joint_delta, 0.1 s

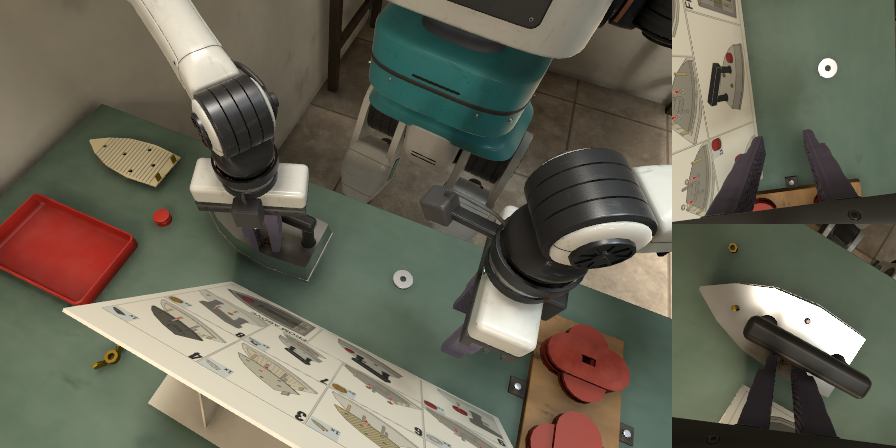R joints 99 25 -107 93 -81 78 -143, 466 -102 55, -3 -2 -100, -48 88 0, 18. L joints 100 43 -97 103 -83 88 -23, 458 187 114, 0 -1 -100, -99 -14 0, 46. Torso joints 316. Base. Camera 666 118 580, -46 -24 -86, -52 85 4

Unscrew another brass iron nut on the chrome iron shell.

R509509489500515487756506 L501500501500501501500500 T499 B500500500
